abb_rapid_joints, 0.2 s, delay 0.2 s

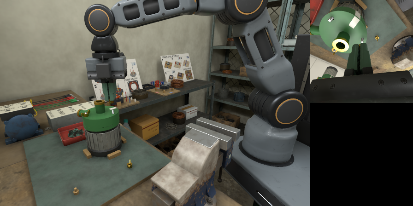R joints 14 22 80 0 77 -88, 533 -119 1114, 1 0 -100, -96 28 -1, 2. Torso joints 499. Base. Camera 546 368 1259, -26 -90 -34, -96 29 -2
MoveAbsJ [14.0,22.3,80.3,0.2,77.2,-87.6], vmax, fine, tool0;
g_MoveTo 2.3;
Set_torso [498.9];
Set_base [0.0,0.0,0.0];

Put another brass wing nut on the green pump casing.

MoveAbsJ [13.9,22.6,81.3,0.2,76.0,-87.5], vmax, fine, tool0;
g_MoveTo 3.1;
Set_base [0.0,0.2,0.0];
